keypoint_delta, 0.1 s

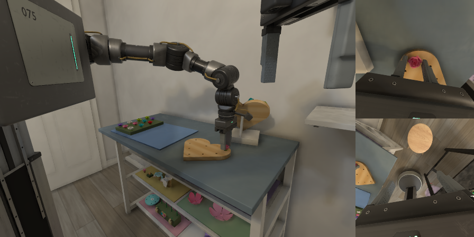R 153 9 226, 0 100 0, 4 0 -100, 110. L 192 303 660, 0 100 0, -67 0 -75, 38. Camera 345, -1 26 97, 100 5 0

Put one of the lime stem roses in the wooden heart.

R500500500500500500499500500 L495481505
